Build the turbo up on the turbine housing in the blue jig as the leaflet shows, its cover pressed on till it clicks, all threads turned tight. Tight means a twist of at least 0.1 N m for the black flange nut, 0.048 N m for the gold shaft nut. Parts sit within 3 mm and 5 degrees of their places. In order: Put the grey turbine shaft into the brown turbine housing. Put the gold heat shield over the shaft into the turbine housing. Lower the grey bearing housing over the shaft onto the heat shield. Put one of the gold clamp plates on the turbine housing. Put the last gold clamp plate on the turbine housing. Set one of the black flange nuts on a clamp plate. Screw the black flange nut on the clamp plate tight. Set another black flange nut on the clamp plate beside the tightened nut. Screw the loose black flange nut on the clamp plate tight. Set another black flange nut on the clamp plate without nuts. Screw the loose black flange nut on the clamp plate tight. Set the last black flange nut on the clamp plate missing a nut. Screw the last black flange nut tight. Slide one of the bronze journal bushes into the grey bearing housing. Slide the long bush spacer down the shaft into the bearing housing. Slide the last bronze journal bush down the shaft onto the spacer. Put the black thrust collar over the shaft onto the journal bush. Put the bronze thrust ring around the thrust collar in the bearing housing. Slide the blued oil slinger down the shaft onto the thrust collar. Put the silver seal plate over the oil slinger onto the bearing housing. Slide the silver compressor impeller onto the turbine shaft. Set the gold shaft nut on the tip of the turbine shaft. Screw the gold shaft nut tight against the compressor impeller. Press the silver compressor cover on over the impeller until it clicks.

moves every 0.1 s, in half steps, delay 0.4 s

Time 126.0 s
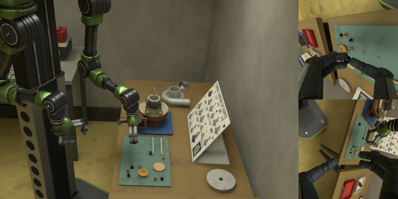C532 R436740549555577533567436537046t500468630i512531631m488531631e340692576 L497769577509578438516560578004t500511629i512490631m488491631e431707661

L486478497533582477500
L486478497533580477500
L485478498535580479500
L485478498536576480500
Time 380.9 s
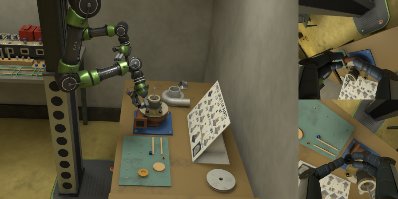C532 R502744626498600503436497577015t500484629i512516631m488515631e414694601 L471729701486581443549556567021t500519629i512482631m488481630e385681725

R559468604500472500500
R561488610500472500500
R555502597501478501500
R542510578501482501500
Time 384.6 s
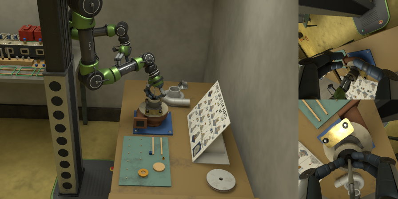C532 R522753660497600501413497549015t500484629i512516631m488516631e440698614 L471729701486581443549556567021t500519629i512482631m488481630e385681725

Rt500498500i500502500
hold
Rt500498500
hold
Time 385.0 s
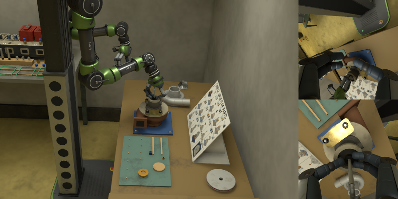C532 R522753659497600501413497549017t500483629i512517630m488517630e440698614 L471729701486581443549556567021t500519629i512482631m488481630e385681725

Rt500498501i500502501
R499498499t500498501
R499490499m500502501
R499480499t500498501
R500466500m500501500
R499462501t500501500i500499500m500499500
R499464501t500501500i500499500
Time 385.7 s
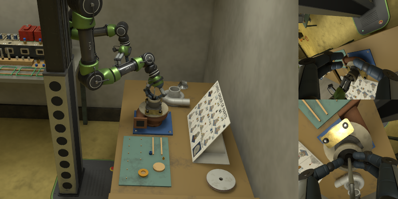C532 R522753659497600501413497549020t500481629i512518630m488518630e440698614 L471729701486581443549556567021t500519629i512482631m488481630e385681725

R497476500m500499500
hold
hold
hold
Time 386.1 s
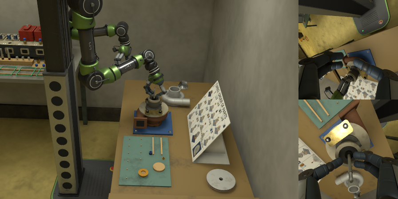C532 R522748659497600501413497549021t500480629i512519631m488519631e440698614 L471729701486581443549556567021t500519629i512482631m488481630e385681725

R500486500t500496500i500504500m500504500
R501468499t500487500i500512500m500512500
R502442496501502501500t500480508i500519508m500519508
R498428489501506501500t500484508
R497440467500514500500m500510506
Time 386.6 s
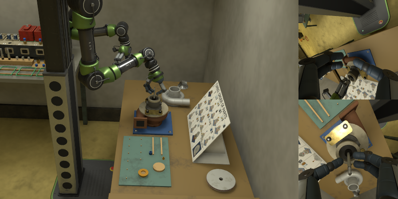C532 R521746660497600501413497549020t500481629i512518631m488518631e441698614 L471729701486581443549556567021t500519629i512482631m488481630e385681725

R492468442500522500500
R489506409500532500500
R486534388500540500500
R485550375499544499500
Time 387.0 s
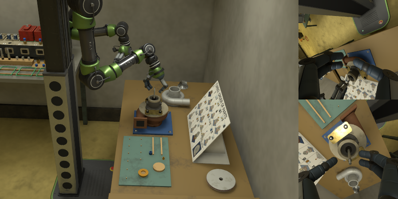C532 R522738659497600502414496550053t500464635i512534637m488534637e442698615 L471729701486581443549556567021t500519629i512482631m488481630e385681725

R485556372497546500500
R485556372497546500500
R485556375497546500500
R485558375499546499500
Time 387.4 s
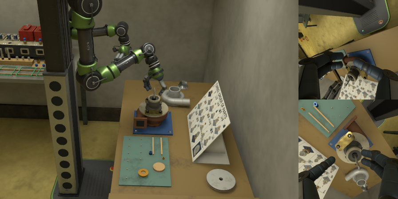C532 R520736646497600503423496564059t500461637i512537639m488538639e437698611 L471729701486581443549556567021t500519629i512482631m488481630e385681725

R485558375499548499500
R485558372499548499500
R485556372497546500500
R485556372497546500500
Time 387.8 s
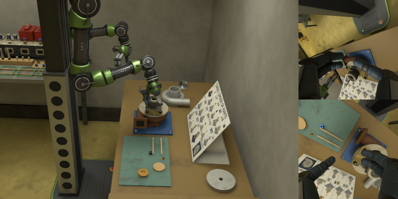C532 R518745624498600503444496583059t500461637i512537639m488538639e428697608 L471729701486581443549556567021t500519629i512482631m488481630e385681725

R486556374497546500500
R486558374497546500500
R488558372497546500500
R488556372497546500500
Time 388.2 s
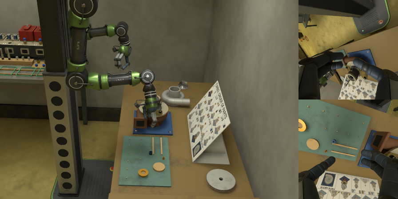C532 R515756602499600504469496595060t500461637i512537639m488538639e424697611 L471729701486581443549556567021t500519629i512482631m488481630e385681725

R488556372497546500500
R488554375497546500500
R489550382497542500500
R491540408497534500500
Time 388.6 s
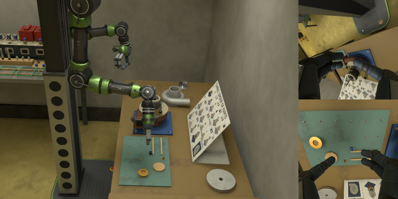C532 R512766580500600503496497600060t500461637i512537639m488538639e429697614 L471729701486581443549556567021t500519629i512482631m488481630e385681725

R494528435497524500500
R497514465497514500500
hold
hold
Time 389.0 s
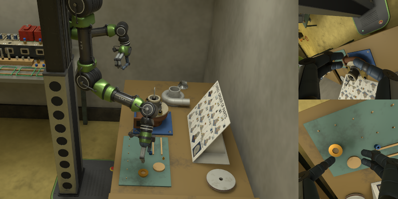C532 R510775559501600503524497597060t500461637i512537639m488538639e439698612 L471729701486581443549556567021t500519629i512482631m488481630e385681725

hold
hold
hold
hold
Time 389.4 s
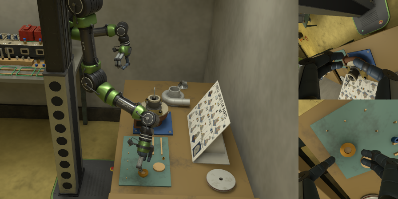C532 R509779550501600502534498594060t500461637i512537639m488538639e444698609 L471729701486581443549556567021t500519629i512482631m488481630e385681725

hold
R499498501
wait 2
R499508501
R499518501
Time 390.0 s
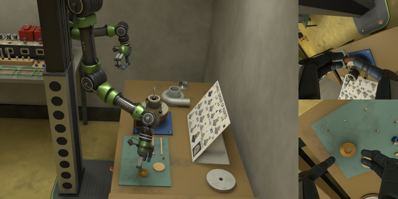C532 R509779550501600502534498594060t500461637i512537639m488538639e444698609 L471729701486581443549556567021t500519629i512482631m488481630e385681725

R499536501
R499548501
R499550501499498501500
R499546501
R499534501
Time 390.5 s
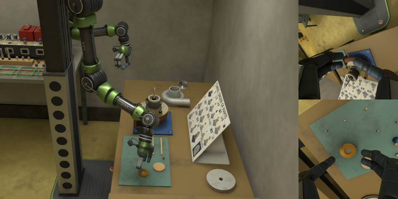C532 R509781550501600502534498594060t500461637i512537639m488538639e445698608 L471729701486581443549556567021t500519629i512482631m488481630e385681725

R499522501
R500510500
hold
hold
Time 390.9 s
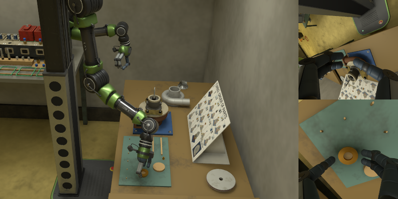C532 R509789550500600501534499594060t500461637i512537639m488538639e447697607 L471729701486581443549556567021t500519629i512482631m488481630e385681725

hold
Rt500505493i500496493m500495493
hold
Rt500505493i500496493m500496493
Rt500505497i500496497m500496497
Rt500505499i500495499m500496499
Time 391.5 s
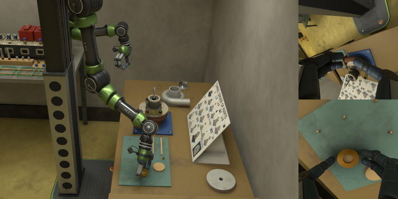C532 R509792550500600501534499594060t500461637i512537639m488538639e449697606 L471729701486581443549556567021t500519629i512482631m488481630e385681725

Rt500504500m500496500
Rt500505500i500495500m500495500
Rt500505500i500495500m500495500
Rt500501499i500499499m500499499
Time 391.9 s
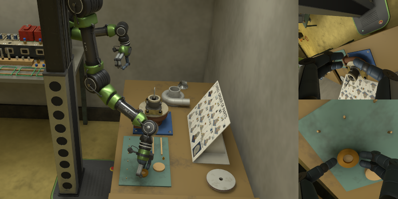C532 R509792550500600501534499594048t500467630i512532631m488532631e449697606 L471729701486581443549556567021t500519629i512482631m488481630e385681725

Rt500502498i500498498m500498498
Rt500504498i500497498m500497498
hold
Rt500505499i500496499m500496499
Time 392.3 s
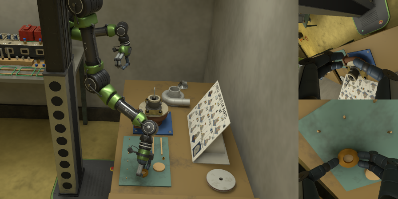C532 R509791550500600501534499594039t500472630i512528631m488528631e449697606 L471729701486581443549556567021t500519629i512482631m488481630e385681725

Rt500505498i500495499
hold
Rm500495499
hold
hold
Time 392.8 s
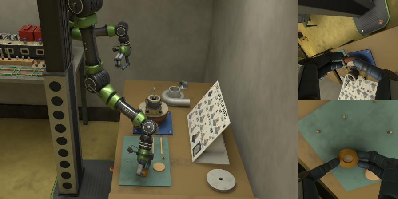C532 R509792550500600501534499594037t500473629i512527630m488527630e449697606 L471729701486581443549556567021t500519629i512482631m488481630e385681725

R497496500
R499488501
R498472504
R501454510500496500500
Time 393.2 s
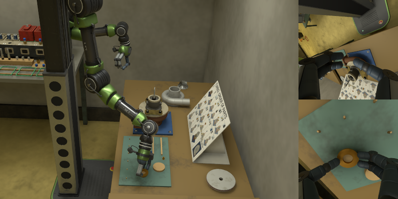C532 R509792550500600501534499594037t500473628i512527631m488527631e449697606 L471729701486581443549556567021t500519629i512482631m488481630e385681725

R503432530500488500500
R505416553500478500500
R507402578501468499500
R507398592501460499500
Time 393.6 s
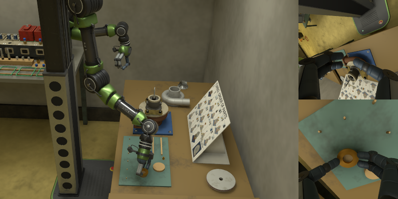C532 R509790550500600501534499594037t500473629i512527631m488527631e448697607 L471729701486581443549556567021t500519629i512482631m488481630e385681725

R508396602500456500500
R509396604501456501500
R510394605501456501500
R510396605503456500500
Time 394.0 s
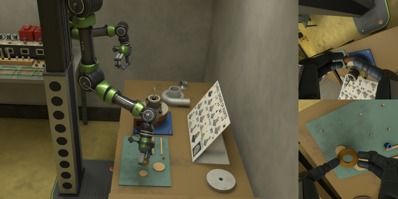C532 R510777558500600501523499597037t500473629i512527631m488527631e440698612 L471729701486581443549556567021t500519629i512482631m488481630e385682725

R510396605503454500500
R510398605503454500500
R512398607500454500500
R512406609500456500500
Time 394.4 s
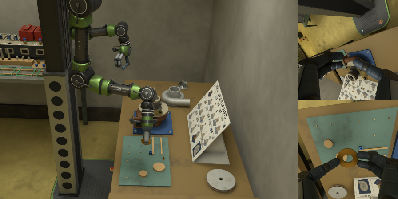C532 R512759575500600501497499600037t500473629i512527631m488527631e428697615 L471729701486581443549556567021t500519629i512482631m488481630e385682725

R513422619501456501500
R514444626503454500500
R515466636503454500500
R516484644503454500500
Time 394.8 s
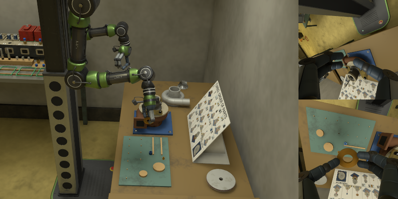C532 R514741593500600501471499596037t500473629i512527631m488527631e423697613 L471729701486581443549556567021t500519629i512482631m488481630e385682725

R517494648501454501500
R516500649501456501500
R516500649503456500500
R516504646503456500500
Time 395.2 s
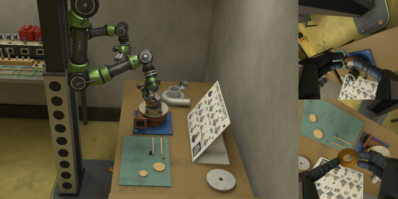C532 R516730614499600501446499584037t500473629i512527631m488527631e426697609 L471729701486581443549556567021t500519629i512482631m488481630e385681725

R512510628503462500500
R510518602501470501500
R506532565503482500500
R504544534501490499500
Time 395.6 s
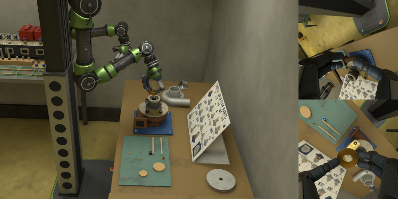C532 R519729640499600500426499567037t500473629i512527631m488527631e435698610 L471729701486581443549556567021t500519629i512482631m488481630e385681725

R501552510501496499500
R500554503
R499554499
R499552499
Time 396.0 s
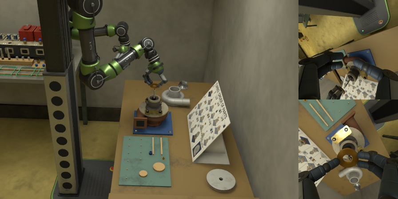C532 R521732659498600500414498551037t500473629i512527631m488527631e442698615 L471729701486581443549556567021t500519629i512482631m488481630e385681725

R499540499
R500528500
hold
hold
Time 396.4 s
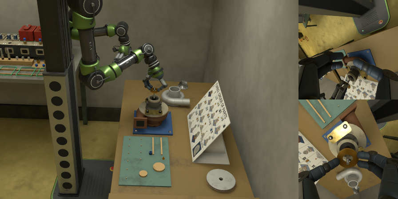C532 R521741660499600500413498550037t500473629i512527631m488527631e441698614 L471729701486581443549556567021t500519629i512482631m488481630e385681725

R499500499
hold
hold
hold
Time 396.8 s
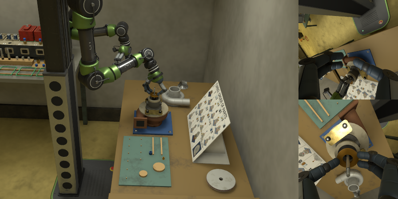C532 R521747660499600501413498550037t500473629i512527631m488527631e440698614 L471729701486581443549556567021t500519629i512482631m488481630e385681725

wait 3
R499502499
R497504497
R496510498
R496512498
R497516500t500504499i500495498m500495498
R499516499
R499514499
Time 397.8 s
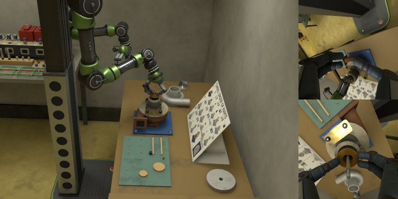C532 R521747660499600501413498550037t500473629i512527631m488527631e440698614 L471729701486581443549556567021t500519629i512482631m488481630e385681725

R499510499
hold
hold
Rt500506498
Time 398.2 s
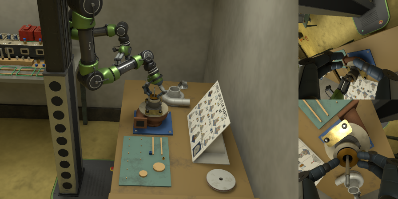C532 R521750660499600501413498550037t500473629i512527631m488526631e440698613 L471729701486581443549556567021t500519629i512482631m488481630e385681725

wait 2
Rt500503499i500498499m500498499
Rt500499500i500499500m500499500
Rt500498500i500502500m500502500
Rt500497500i500503500m500503500
Rt500496500i500505500m500505500
hold
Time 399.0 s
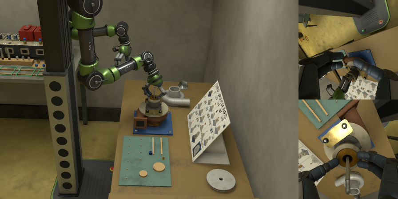C532 R521751660499600501413498550037t500472629i512526630m488526630e440698613 L471729701486581443549556567021t500519629i512482631m488481630e385681725

hold
Rt500499500
hold
hold
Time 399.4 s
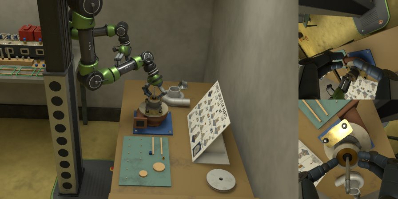C532 R521751660499600501413498550042t500470629i512529630m488529630e440698613 L471729701486581443549556567021t500519629i512482631m488481630e385681725

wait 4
R499490499t500508500i500492500m500492500
R499478499t500501500i500499500m500499500
R499454499t500503499i500497499m500497499
R499434499t500505500i500495500m500495500
R500412494t500505500i500495500m500495500
R499406484500502500500t500504501
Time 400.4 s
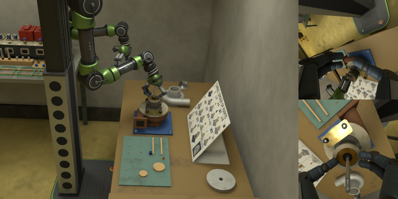C532 R521751660499600501413499550040t500471629i512528631m488528631e440698613 L471729701486581443549556567021t500519629i512482631m488481630e385681725

R499420457501506501500t500504500i500495500m500495500
R497442426501512501500t500502500i500499500m500499500
R495470392500516503500t500503500i500497500m500497500
R495488371501518501500i500499500m500499500
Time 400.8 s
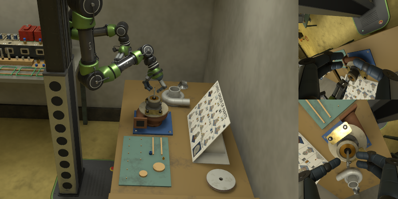C532 R521739659499600501413499550032t500475629i512524630m488524630e440698614 L471729701486581443549556567021t500519629i512482631m488481630e385681725

R492504362501520501500t500504498i500497499m500497499
R494518364501522501500t500501500i500499500m500499500
R495542377500522503500
R495568389500522503500t500499501
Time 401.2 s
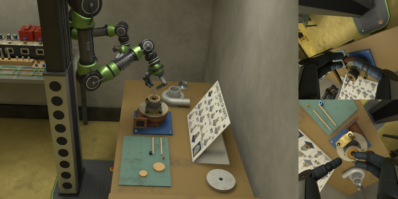C532 R520729646498600502417497556026t500478629i512521630m488521630e438698612 L471729701486581443549556567021t500519629i512482631m488481630e385681725

R496592405500522503500
R496608414501522501500
R496616419500522500500
R496618419500522500500
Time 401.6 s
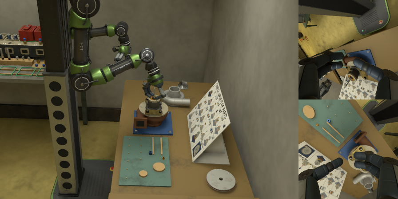C532 R519734623497600504425495566023t500480629i512520630m488520630e429697609 L471729701486581443549556567021t500519629i512482631m488481630e385681725

R496618419500522500500
R497616421501522501500
R497614423501520501500
R497608429500518500500
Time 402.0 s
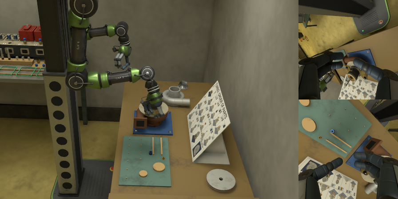C532 R519752608496600505434493575023t500480629i512520630m488520630e424697611 L471729701486581443549556567021t500519629i512482631m488481630e385681725

R498586442500514500500
R497560459500512500500
R499530476
hold
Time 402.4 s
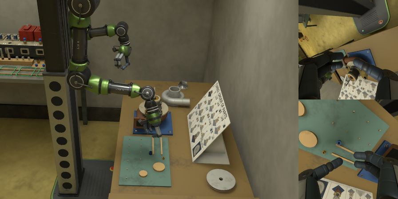C532 R518772595495600508444491583023t500480629i512520630m488520630e426697613 L471729701486581443549556567021t500519629i512482631m488481630e385681725

R499502499
hold
hold
hold
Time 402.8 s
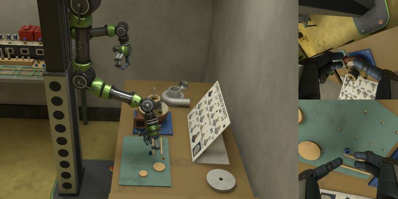C532 R518782588496600508450491586023t500480629i512520630m488520630e431698614 L471729701486581443549556567021t500519629i512482631m488481630e385681725

R500508500
R501520501
R500536503499500501500
R500548503
R501550501
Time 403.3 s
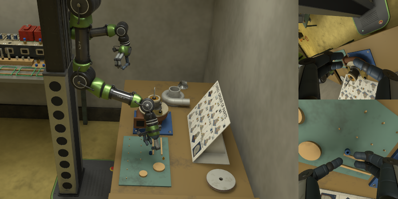C532 R518782588496600508450491586023t500480629i512520630m488520630e431698614 L471729701486581443549556567021t500519629i512482631m488481630e385681725

R501546501
R500534500
R499522501
hold
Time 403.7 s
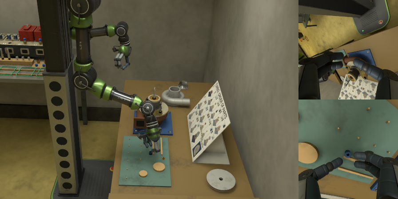C532 R518787588495600507450491586023t500480629i512520630m488520630e433698613 L471729701486581443549556567021t500519629i512482631m488481630e385681725

R499504501
hold
Rt500499501
R499502501500500500500
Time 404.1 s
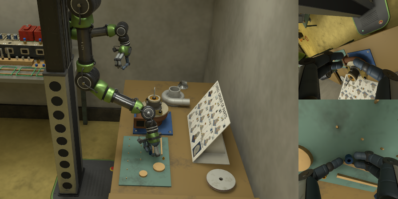C532 R518794588495600507450491586023t500480629i512520630m488520630e437698613 L471729701486581443549556567021t500519629i512482631m488481630e385681725

Rt500503501i500496500m500496500
Rt500504501
R499500501i500495500m500495500
R497500500t500504500i500495500m500495500
Rt500502500
Rt500499500i500495500m500495500
